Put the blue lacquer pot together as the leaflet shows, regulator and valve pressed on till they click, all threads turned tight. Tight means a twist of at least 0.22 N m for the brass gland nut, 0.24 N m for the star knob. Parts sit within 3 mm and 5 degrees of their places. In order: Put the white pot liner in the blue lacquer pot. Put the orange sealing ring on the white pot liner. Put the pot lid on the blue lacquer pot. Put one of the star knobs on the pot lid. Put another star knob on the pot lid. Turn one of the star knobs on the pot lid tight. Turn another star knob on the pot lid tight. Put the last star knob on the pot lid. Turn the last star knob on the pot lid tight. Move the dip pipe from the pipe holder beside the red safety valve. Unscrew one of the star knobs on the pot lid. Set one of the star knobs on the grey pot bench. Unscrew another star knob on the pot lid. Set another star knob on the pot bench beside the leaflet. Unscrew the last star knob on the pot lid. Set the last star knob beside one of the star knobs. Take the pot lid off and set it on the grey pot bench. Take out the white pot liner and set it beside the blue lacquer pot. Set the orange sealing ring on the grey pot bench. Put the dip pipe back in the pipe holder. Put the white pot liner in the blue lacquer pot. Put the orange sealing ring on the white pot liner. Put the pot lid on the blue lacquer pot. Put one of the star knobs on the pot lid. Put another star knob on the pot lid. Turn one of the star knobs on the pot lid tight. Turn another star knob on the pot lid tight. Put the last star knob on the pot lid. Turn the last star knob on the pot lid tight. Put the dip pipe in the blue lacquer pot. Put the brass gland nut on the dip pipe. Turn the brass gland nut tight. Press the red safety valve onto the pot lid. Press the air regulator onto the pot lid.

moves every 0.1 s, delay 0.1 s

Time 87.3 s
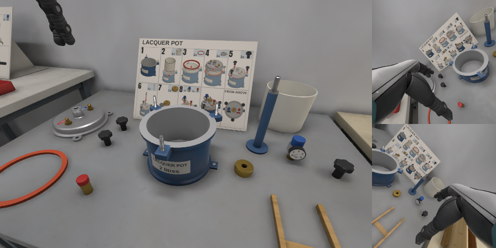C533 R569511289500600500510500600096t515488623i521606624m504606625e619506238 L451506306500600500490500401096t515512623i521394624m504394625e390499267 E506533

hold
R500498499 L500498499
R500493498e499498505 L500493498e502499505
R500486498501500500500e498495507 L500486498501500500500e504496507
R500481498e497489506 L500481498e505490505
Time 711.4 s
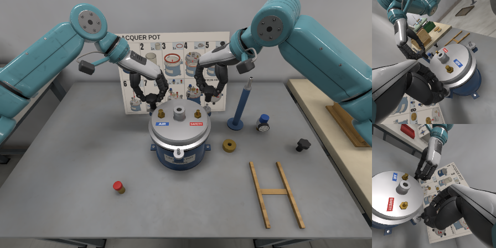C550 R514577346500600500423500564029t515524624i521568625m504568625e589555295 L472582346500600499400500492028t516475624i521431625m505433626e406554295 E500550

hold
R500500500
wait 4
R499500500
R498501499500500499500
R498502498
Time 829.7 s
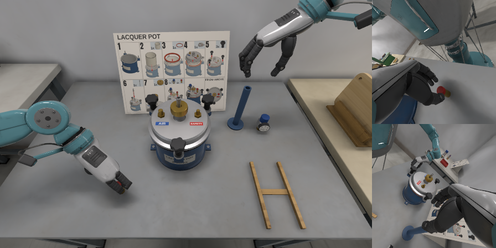C550 R546560345500600500400500503052t515513624i521581625m504581625e604525287 L449613293500600500413500549031t516476625i521431625m504430625e374552266 E500550

L499512501t500493498i500505499m500503499
L500507500t499503500i500499500m500501500
Lt500502500
Li500497501m500499501
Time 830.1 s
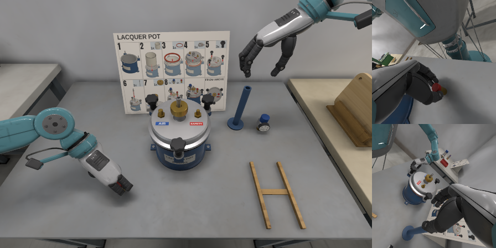C550 R546560345500600500400500503052t515513624i521581625m504581625e604525287 L449617293500600500413500550025t515472623i521433625m504432625e375554267 E500550

L500500500t500502501
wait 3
Lt500497500i500504500m500503500
Lt500494500i500506500m500506500
Li500506500
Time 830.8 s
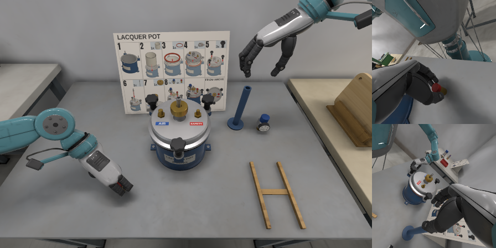C550 R546560345500600500400500503052t515513624i521581625m504581625e604525287 L449617293500600500413500550024t515473624i521434626m504434626e375554267 E500550

Lt500495500i500506500m500506500
Lt500496500i500506500m500506500
Lt500499499i500502499m500501499
Lt501488496i499507497m500503498
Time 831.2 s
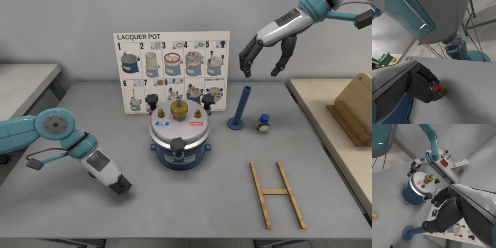C550 R546560345500600500400500503052t515513624i521581625m504581625e604525287 L449617293500600500413500550018t515471625i522438626m504438626e375554267 E500550

Lt502478492i499513495m500505497
L500499500t503472489i499517493m501509496
L500491500t503474490
L500481500i499517493
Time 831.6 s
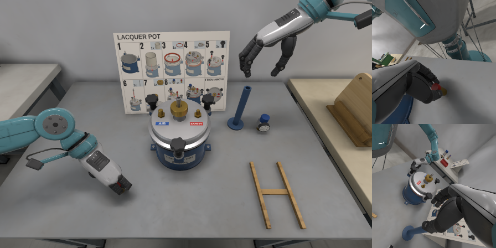C550 R546560345500600500400500503052t515513624i521581625m504581625e604525287 L449616293500600500413500550015t515468624i522439625m504438625e375553266 E500550

L500473500
L500468500
L500467501
L500467500
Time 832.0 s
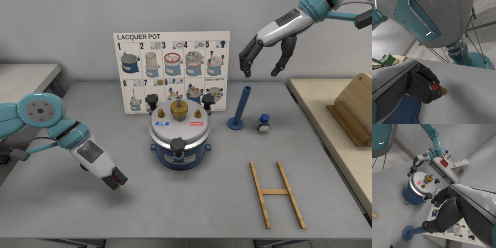C550 R546560345500600500400500503052t515513624i521581625m504581625e604525287 L449603293500600500413500550015t515468624i523439625m504438625e373549266 E500550

L500467500e498486501
L500467500e499485502
L500468500
L500467500
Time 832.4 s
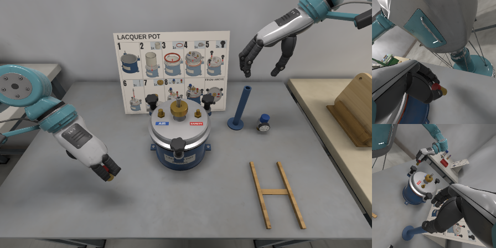C550 R546560345500600500400500503052t515513624i521581625m504581625e604525287 L449587293500600500413500550015t515468624i523439625m504438625e373543267 E500550

L502467500
L505468500
L510470500500501500500
L517472499499502500500
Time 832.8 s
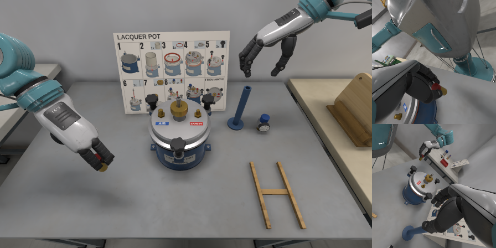C550 R546560345500600500400500503052t515513624i521581625m504581625e604525287 L452574293500600500414500551015t515468624i523439625m504438625e374539269 E500550

L530475497499503500500e519489526
L542479496500503500500e526488532
L550484500500504500500e535490538
L553489507500504499500e542492539
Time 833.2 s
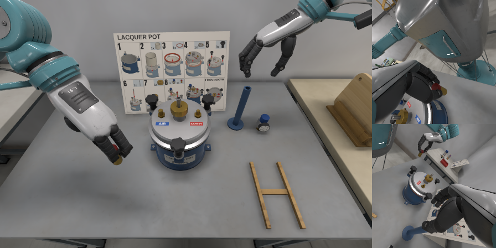C550 R546560345500600500400500503052t515513624i521581625m504581625e604525287 L470566293500600500417500555015t515468624i523439625m504438625e385535283 E500550

R500500501 L550492518500504499500
L545492529500504499500
L539493539500504499500
L535495544
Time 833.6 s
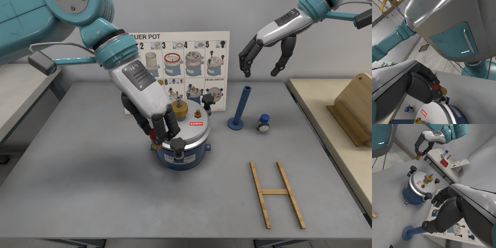C550 R546560345500600500400500503052t515513624i521581625m504581625e604525287 L488563306500600499420501560015t515468624i523439625m504438625e405533296 E500550

L532495547501502500500e547492517
L530495547501503500500e550490514
L529496545501503500500t504475491m500510496e551492510
L527500541e551494507
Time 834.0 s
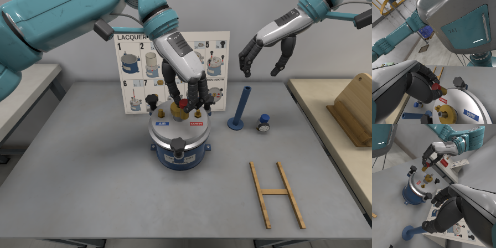C550 R546560345500600500400500503052t515513624i521581625m504581625e604525287 L500561322500600499422501563015t515468624i523439625m504438625e427530303 E500550

L520507531501501500500
L512514519
L504519510
L501519505
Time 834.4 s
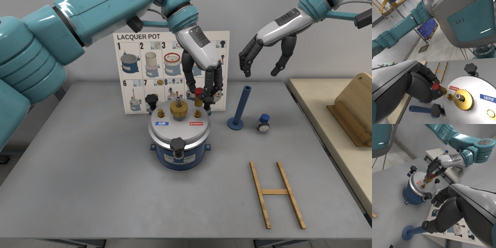C550 R546560345500600500400500503052t515513624i521581625m504581625e604525287 L506567331500600499423501563014t516468624i523439625m504438625e439531303 E500550

L500512502
L500504500501501499500
hold
L500499500500500500500
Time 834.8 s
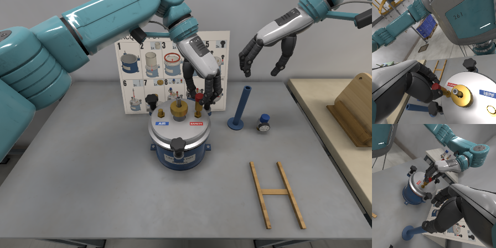C550 R546560345500600500400500503052t515513624i521581625m504581625e604525287 L506569332501600500423501564014t516468624i523439625m504438625e439533304 E500550

hold
hold
hold
L499500500
L499501501
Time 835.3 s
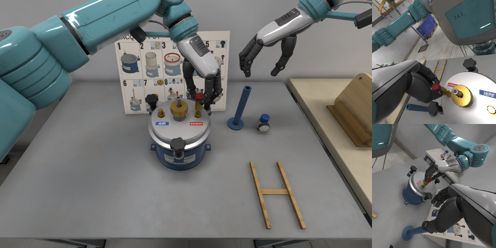C550 R546560345500600500400500503052t515513624i521581625m504581625e604525287 L506569332500600500423500564014t516468624i523439625m504438625e439533304 E500550

L499502501501500501500
L500504500
L500504500
L500505500
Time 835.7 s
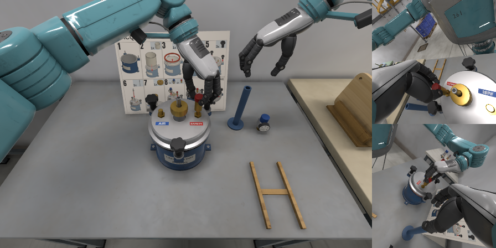C550 R546560345500600500400500503052t515513624i521581625m504581625e604525287 L506571332499600501423499564014t516468624i523439625m504438625e439533304 E500550

L500505500
L500505500t502482494i498512496m501507497
L500504501t502483494
L500500500t502481493i498513495m501508496
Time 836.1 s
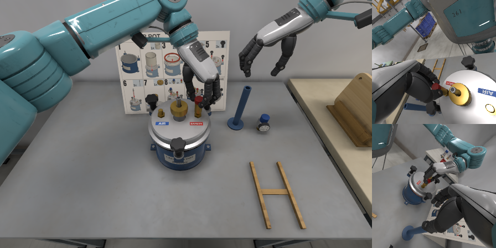C550 R546560345500600500400500503052t515513624i521581625m504581625e604525287 L506572332500600501423499564015t516468624i522439625m504438625e439534304 E500550

Lt502479492i498515495
hold
hold
hold
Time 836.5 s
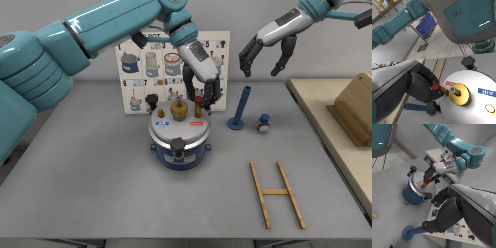C550 R546560345500600500400500503052t515513624i521581625m504581625e604525287 L506572332500600500423499564015t516468624i522439625m504439625e439534304 E500550

hold
L500503501
L499506501
L499508501t502477492
L499509501t502475490i498517493m500509496
L500507501
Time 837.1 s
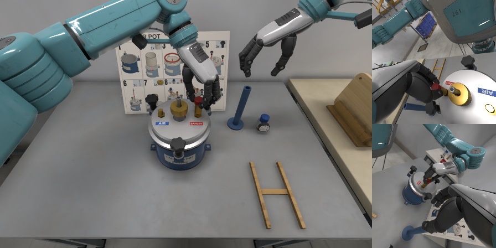C550 R546560345500600500400500503052t515513624i521581625m504581625e604525287 L506573332500600500423499564015t516468624i521439625m504439625e438535304 E500550

Li499517493
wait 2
L500503501t501487496i499509497m501505498
L500502501t500501500i499500500m500501500
L500501501i499499500m500499500
